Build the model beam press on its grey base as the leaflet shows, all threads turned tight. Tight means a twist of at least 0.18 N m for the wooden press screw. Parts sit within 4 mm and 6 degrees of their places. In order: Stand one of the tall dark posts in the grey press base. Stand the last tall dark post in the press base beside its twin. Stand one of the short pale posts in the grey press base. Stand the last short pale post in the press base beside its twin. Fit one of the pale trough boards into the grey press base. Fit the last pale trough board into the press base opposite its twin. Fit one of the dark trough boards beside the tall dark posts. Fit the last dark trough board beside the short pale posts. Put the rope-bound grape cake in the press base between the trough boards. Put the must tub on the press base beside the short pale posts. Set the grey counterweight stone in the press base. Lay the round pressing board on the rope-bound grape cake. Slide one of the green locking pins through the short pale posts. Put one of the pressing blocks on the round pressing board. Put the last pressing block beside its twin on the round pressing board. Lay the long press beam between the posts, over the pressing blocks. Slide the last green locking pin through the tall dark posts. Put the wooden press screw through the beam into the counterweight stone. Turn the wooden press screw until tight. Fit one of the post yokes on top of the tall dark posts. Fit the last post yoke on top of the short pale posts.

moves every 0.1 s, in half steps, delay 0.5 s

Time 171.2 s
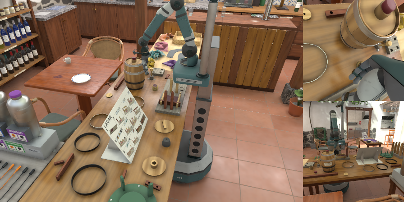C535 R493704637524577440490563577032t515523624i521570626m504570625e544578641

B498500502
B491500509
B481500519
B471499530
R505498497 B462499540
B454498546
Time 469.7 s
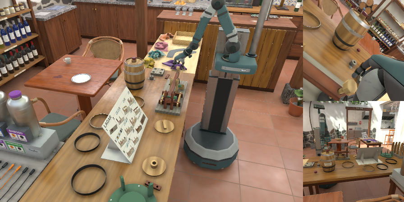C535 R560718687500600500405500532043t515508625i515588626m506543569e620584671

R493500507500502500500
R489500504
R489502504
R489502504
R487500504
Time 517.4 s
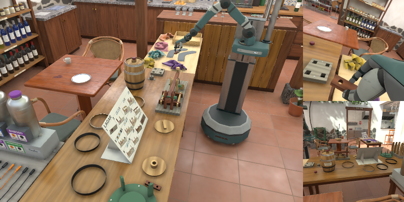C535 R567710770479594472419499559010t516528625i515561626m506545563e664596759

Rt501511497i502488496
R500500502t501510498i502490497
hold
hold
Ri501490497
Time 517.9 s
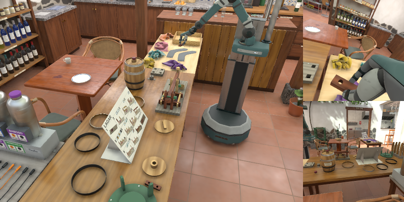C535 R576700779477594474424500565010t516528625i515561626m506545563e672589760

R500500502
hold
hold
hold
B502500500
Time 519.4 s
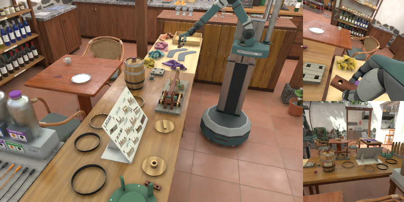C535 R571700765478594473422500563011t515527625i515561626m506545563e667590748

R500500498 B561501521
B564501522
B568502523
B570502525
B571502524
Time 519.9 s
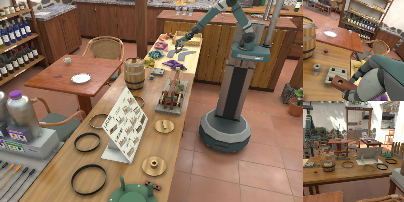C535 R561700729480594472418500557011t515527625i515561626m506545563e658589718

B572502523
B573502524
B572502524
B570502523
B570502523
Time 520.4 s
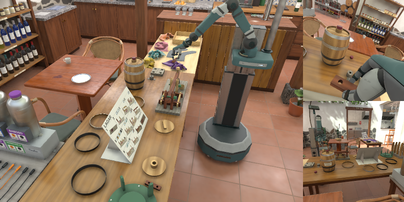C535 R551700679483594470413500550011t515527625i515561626m506545563e649590678

B568501522
B564501521
B560501521
B557501521
B553501518
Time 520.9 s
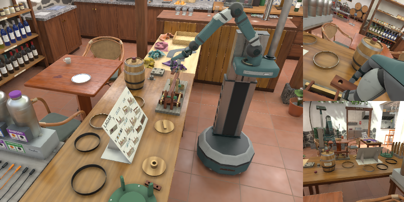C535 R545700626485594469409500541011t515527625i515561626m506545563e642590634

R500500500 B548501517
B543501514
B537501512
B531501510
B525500508
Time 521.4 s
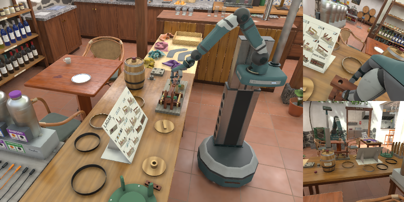C535 R544700582488594468406500534011t516527625i515561626m506545563e641589598

B519500505
B512500504
B505500503
B503500500
B507500494
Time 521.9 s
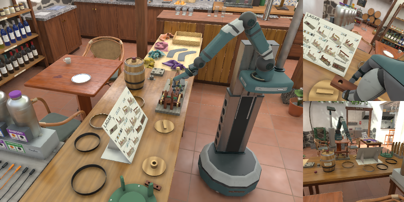C535 R545700556489594467405500530011t516527625i515561626m506545563e641590576

B514500487
B521500479
B527500472
R499500502 B532499465
B538499460
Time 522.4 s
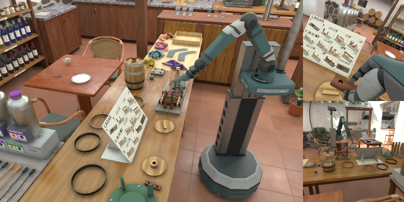C535 R545700553489594467405500530011t516527625i515561626m506545563e641590572

R500500500500500500500 B543498456
B548498451
B553497446
B558497443
B561497440
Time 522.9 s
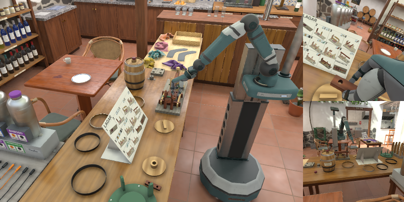C535 R540700553486594468408500540011t515527625i515561626m506545563e638590562

B564496436
B567496432
B569495432
B570495430
B572495429
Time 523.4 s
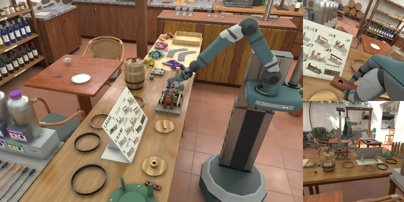C535 R532700554480594472418500558011t516527625i515561626m506545563e629589544

B573495430
B573495429
B572495429
B570495431
B569495433
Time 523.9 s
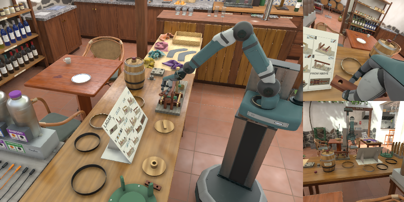C535 R522700560473594478437500577011t516527625i515561626m506545563e613589524

B568495435
B564495438
B561496441
B557496446
B553497449
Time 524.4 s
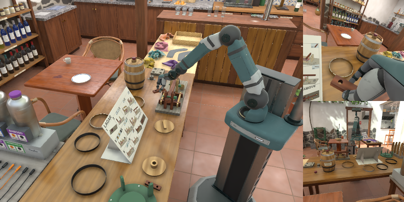C535 R514700568468594487460500592011t516527625i515561626m506545563e591589509

B548497454
B543497459
R501500502 B538498464
B532498471
B527498476
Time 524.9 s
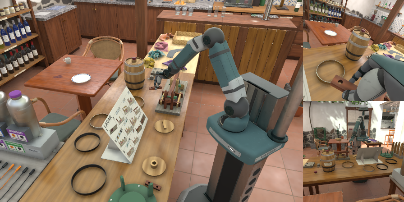C535 R508700576466594494482500598011t516527625i515561626m506545563e570589501

B521499482
R499500499 B514499490
B508499494
hold
hold
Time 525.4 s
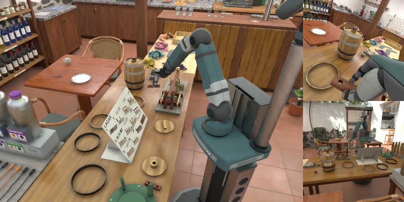C535 R506700582466594499496500600011t516527625i515561626m506545563e557590498

hold
hold
hold
hold
hold
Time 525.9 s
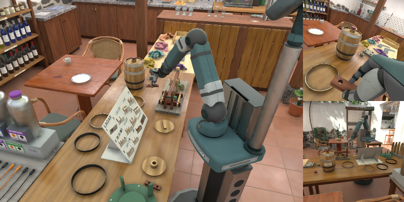C535 R504700582465594499498500600011t516527625i515561626m506545563e554590498

hold
hold
B503500500
B513500500
B525500502
